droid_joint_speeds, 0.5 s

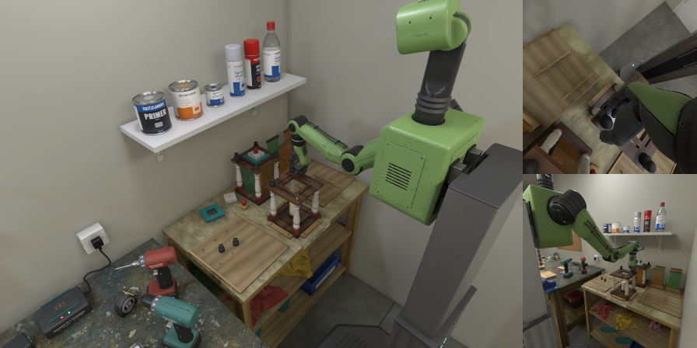R joints 41 -1 63 -106 164, 628 -164 239, 55 18 -82, -78 -22 -58, 34, tips 15 23 124, 24 70 125, 7 73 125, -10 41 63. Torso joints 868. Base. Camera -215 698 1067, 63 -51 -58, -65 -76 -5

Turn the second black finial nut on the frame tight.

[0.00, 0.03, 0.00, 0.01, -0.47, 0.62, 0.000, 0.000, 0.000, 0.000, -0.002, 0.000, 0.000, 0.000, 0.000, 0.000, -0.001, 0.002, 0.000, 0.000, 0.000, 0.000]
